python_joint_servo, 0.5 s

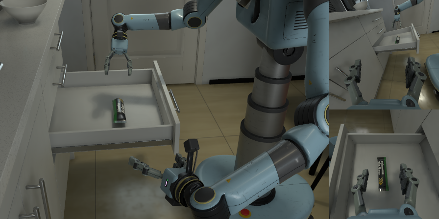R joints 27 27 60 -110 90 -105, 514 -321 185, 10 70 -70, 99 -5 10, 78. L joints 13 38 59 -60 86 -126, 460 355 251, 34 -92 -18, -90 -26 -33, 104. Torso joints 346. Camera 563 1048 800, -15 -85 -50, -99 16 3
right.servo_j([0.480, 0.474, 1.048, -1.918, 1.572, -1.829])
right.gripper.move(0.078)
left.servo_j([0.219, 0.661, 1.037, -1.050, 1.503, -2.202])
left.gripper.move(0.104)
torso.move(0.346)

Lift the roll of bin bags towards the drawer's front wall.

right.servo_j([0.475, 0.491, 1.116, -1.892, 1.574, -1.797])
left.servo_j([0.209, 0.684, 1.095, -1.016, 1.480, -2.192])
torso.move(0.295)
